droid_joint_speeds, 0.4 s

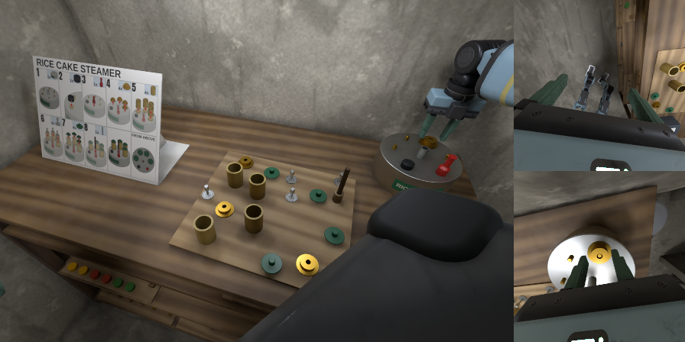R joints 93 89 -75 57 93 -85 18, 335 -774 117, 0 0 -100, -77 -64 0, 43. L joints 141 44 -93 123 115 -93 95, 376 163 291, 0 0 -100, 27 -96 0, 110. Torso joints 424. Base. Head -36 45. Camera 170 -48 535, 57 -42 -71, -59 -81 0

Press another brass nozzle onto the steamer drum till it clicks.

[0.07, -0.01, 0.14, 0.42, -0.12, -0.18, 0.44, 0.59, 0.00, 0.00, 0.00, 0.00, 0.00, 0.00, 0.00, 0.00, 0.000, 0.000, 0.000, 0.000, 0.00, 0.00]
